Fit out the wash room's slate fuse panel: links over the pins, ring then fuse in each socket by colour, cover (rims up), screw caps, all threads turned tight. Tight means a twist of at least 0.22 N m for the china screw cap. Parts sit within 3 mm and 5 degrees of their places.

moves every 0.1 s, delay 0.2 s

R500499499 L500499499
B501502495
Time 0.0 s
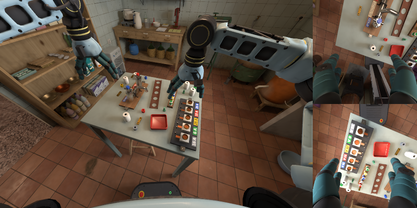C549 R531574331500600500400500496112t519434631i519566631m481566631r481434631e596530291 L441559345500600500600500504112t519566631i519434631m481434631r481566631e404518279 E497549

B504506482
R500500499 L500500499 B507512465
B510517450
B513521440
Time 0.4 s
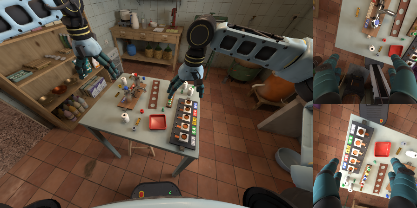C549 R531574331500600500400500496112t519434631i519566631m481566631r481434631e595530292 L441559345500600500600500504112t519566631i519434631m481434631r481566631e404518280 E497549

B514522435
B514522435
B512520441
B510517451
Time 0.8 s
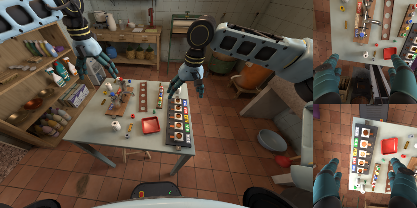C549 R531574331500600500400500496112t519434631i519566631m481566631r481434631e596530291 L441559345500600500600500504112t519566631i519434631m481434631r481566631e405518279 E497549

B507511466
B504505483
hold
hold
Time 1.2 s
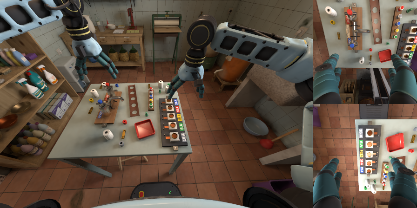C549 R531574331500600500400500496112t519434631i519566631m481566631r481434631e596530291 L441559345500600500600500504112t519566631i519434631m481434631r481566631e404518278 E497549

hold
hold
hold
R502500499 L501506497500501500500t500492500i500508500m500508500r500492500
